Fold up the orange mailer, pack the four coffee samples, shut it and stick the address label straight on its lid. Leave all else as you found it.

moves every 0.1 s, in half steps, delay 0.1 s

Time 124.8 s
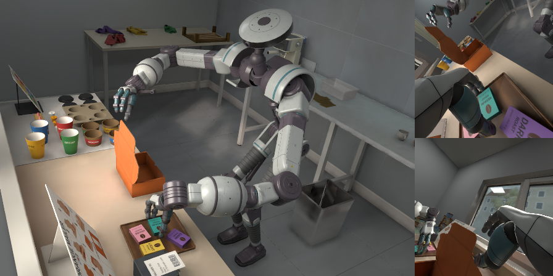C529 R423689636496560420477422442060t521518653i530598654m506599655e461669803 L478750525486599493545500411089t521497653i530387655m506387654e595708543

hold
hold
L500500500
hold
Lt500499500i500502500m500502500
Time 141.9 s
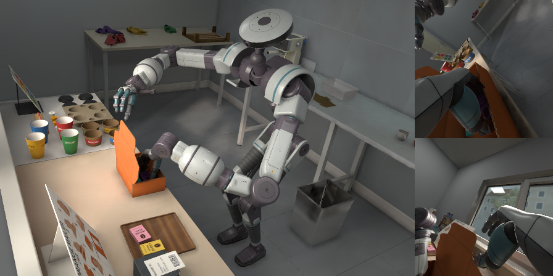C529 R423689636496560420477422442060t521518653i530598654m506599655e461669803 L456752607478597487550500414076t521492653i530395655m506395655e581727561

Lt500505500i500494500m500495500
Lt500507500i500492500m500494500
Lt500504500i501491500
Lt500501500i501492500
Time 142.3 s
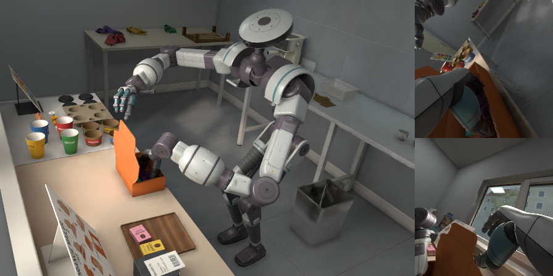C529 R423689636496560420477422442060t521518653i530598654m506599655e461669803 L456752607478597487550500414084t521496653i529391655m506390655e581727561

L500502500
L500498500
L500488500
L499472502i501501500
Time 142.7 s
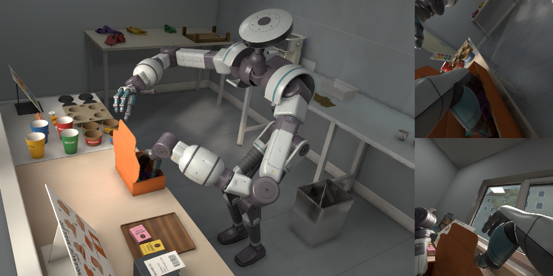C529 R423689636496560420477422442060t521518653i530598654m506599655e461669803 L456752607478597487550500414090t521497653i530384655m506388655e581727561

L500450500i500503500
L500428500i500504500
L504416493500498500500
L510418482500492500500
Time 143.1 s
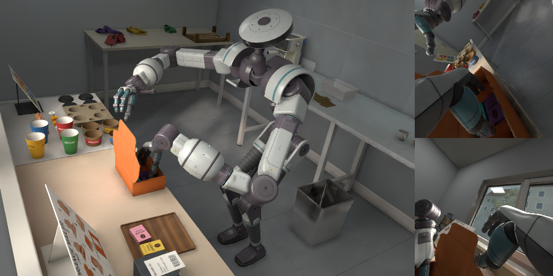C529 R423689636496560420477422442060t521518653i530598654m506599655e461669803 L456743607478597487550500414089t521497653i530386655m506388655e579724559

L520438464503484500500
L531462445503474500500
L541482427503466500500
L545492420503462500500
